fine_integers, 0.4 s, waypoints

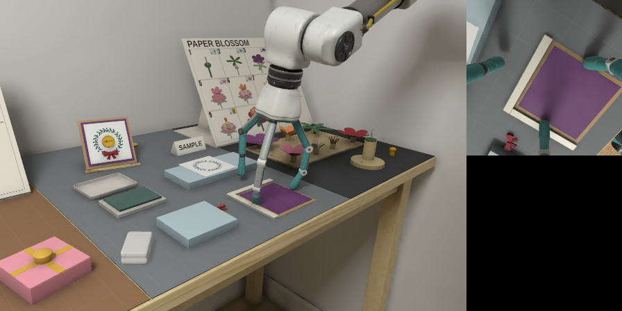R 478 -142 17, 14 -1 -99, -99 7 -14, 109, tips 0 -62 200, 53 31 200, -51 30 200. Base. Camera 44 435 329, 63 -70 -33, -73 -68 4
47810,-14198,1742,-20749,22276,-1543,10896,0,-6207,19975,5308,3079,19966,-5126,2964,19969,0,0,0

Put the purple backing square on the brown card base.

47654,-14156,2648,-20768,22261,-1590,11541,0,-6232,19974,5435,3109,19983,-5684,3383,19934,-2,3,0
